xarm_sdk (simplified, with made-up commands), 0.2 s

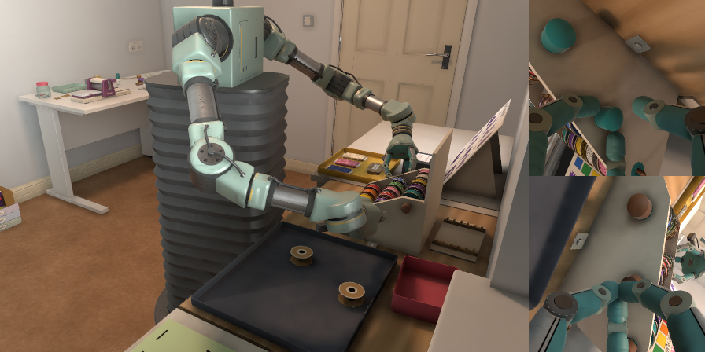R 512 -257 91, 21 84 -50, 12 49 87, 0, tips 0 -6 147, 7 5 146, -7 5 146. L 583 43 91, 11 -76 -64, 46 61 -64, 34, tips 0 24 146, 22 -13 147, -22 -14 147. Base. Camera 540 -1203 594, -28 88 -39, 95 31 1
right.set_servo_cartesian([512.3, -256.7, 90.6, 120.0, 0.2, 166.2])
right.set_gripper_position(0)
right.move_thumb(0.0, -5.8, 147.3)
right.move_index(6.5, 5.1, 145.8)
right.move_middle(-7.2, 4.8, 146.3)
left.set_servo_cartesian([583.4, 42.9, 91.4, -134.8, 25.0, 165.8])
left.set_gripper_position(205)
left.move_thumb(0.0, 24.2, 146.2)
left.move_index(21.7, -13.3, 146.9)
left.move_middle(-21.8, -13.9, 146.8)
base.move(0.0, 0.0, 0.0)

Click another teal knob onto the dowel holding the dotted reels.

right.set_servo_cartesian([512.4, -256.6, 90.6, 120.1, 0.3, 166.2])
right.move_thumb(0.0, -0.9, 145.0)
right.move_index(2.9, 1.9, 143.3)
right.move_middle(-3.2, 1.7, 144.1)
left.set_servo_cartesian([580.2, 61.9, 102.8, -134.8, 23.4, 167.3])
left.set_gripper_position(208)
left.move_thumb(0.0, 25.2, 146.2)
left.move_index(21.7, -12.3, 146.9)
left.move_middle(-21.8, -12.9, 146.8)
